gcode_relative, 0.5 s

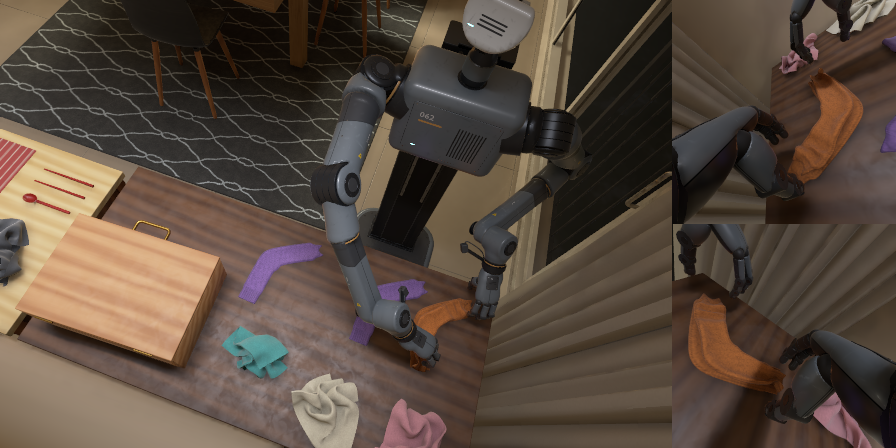R 543 125 893, 1 1 -100, 10 99 1, 60, tips 17 8 123, 27 85 125, 6 85 124, -16 85 121. L 345 257 872, 2 0 -100, -96 -29 -2, 66, tips 17 -5 124, 27 -88 125, 6 -89 125, -16 -88 121. Base. Camera 861 -95 2074, -45 -9 -89, -34 94 8

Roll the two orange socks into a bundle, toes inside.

T1 G91 G1 X-6.3 Y-21.2 Z2.5 A0.1 B-0.1 C-3.0 S60.5
T2 G91 G1 X-0.2 Y3.0 Z0.7 A-0.3 B-0.2 C16.8 S66.1
